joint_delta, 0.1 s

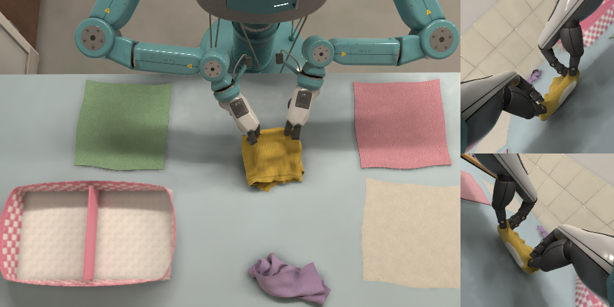R joints 76 37 -85 121 20 -62 67, 511 -33 869, 24 16 -96, 85 45 29, 0, tips 16 38 125, 20 53 126, 6 52 126. L joints 72 36 -84 127 12 -81 79, 498 67 870, 28 -8 -96, -94 19 -29, 1, tips 15 -37 125, 21 -54 126, 2 -52 125. Torso joints 240. Base. Camera 843 -85 2042, -23 0 -97, 0 100 0

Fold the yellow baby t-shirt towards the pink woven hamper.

R536499508520558461502500t503535483i499478489m499486492 L532505517515565493490499t504466483i498522489m502512494 B500500500
